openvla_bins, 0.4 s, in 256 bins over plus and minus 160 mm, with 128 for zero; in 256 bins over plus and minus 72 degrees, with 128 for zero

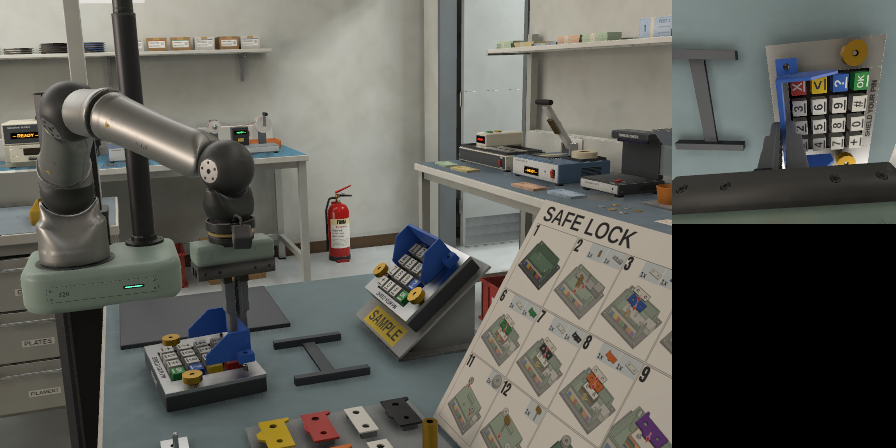R -143 140 1021, 3 98 21, -92 11 -38, 4. Base. Camera 428, -3 -98 -21

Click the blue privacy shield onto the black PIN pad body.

128 131 129 128 128 128 0 128 128 128
